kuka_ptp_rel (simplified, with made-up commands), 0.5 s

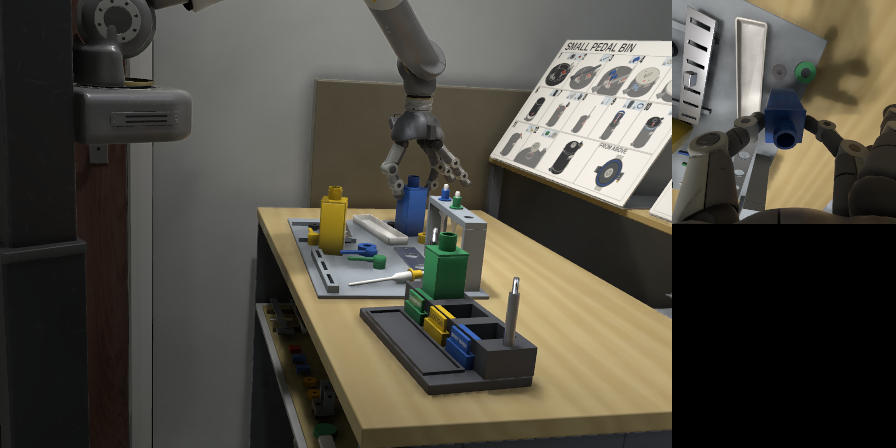R joints 21 58 24 76 -43 59 9, 727 -66 933, 3 0 -100, 97 -24 3, 47, tips 0 -36 176, 30 125 157, 0 34 178, -30 125 157. Torso joints 865. Base. Camera -450 -1146 1234, 64 73 -24, 76 -65 6

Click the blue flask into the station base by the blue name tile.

GRIP(29.3)
SET_thumb({thumb_x 0.0, thumb_y 10.8, thumb_z -3.8})
SET_index({index_x 0.0, index_y -11.4, index_z 9.8})
SET_middle({middle_x 0.0, middle_y -18.5, middle_z -5.7})
SET_ring({ring_x 0.0, ring_y -11.2, ring_z 8.8})
